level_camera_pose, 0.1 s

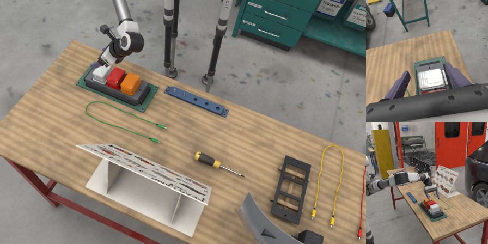R -257 954 852, -65 71 28, 39 -1 92, 81. Base. Camera 1106, 7 86 51, 100 -8 0
R436738463435571528539499592081 B500500500

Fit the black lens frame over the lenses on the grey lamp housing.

B502503500
